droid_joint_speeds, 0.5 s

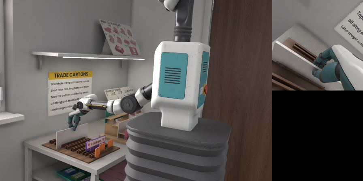R joints 45 3 41 -4 -45 9, 686 -279 102, 8 -1 -100, 99 -15 8, 1, tips 15 40 124, 24 56 126, 6 56 125, -10 40 60, -21 40 54. Torso joints 451. Base. Camera -242 906 575, 40 -90 -15, -91 -41 6

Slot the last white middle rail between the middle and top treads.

[-0.01, 0.00, 0.09, 0.00, -0.07, 0.00, 1.00, 0.000, 0.000, 0.000, 0.000, 0.000, 0.000, 0.000, 0.000, 0.000, -0.002, 0.004, -0.006, -0.002, 0.005, -0.006, 0.000, 0.000, 0.000, 0.000]
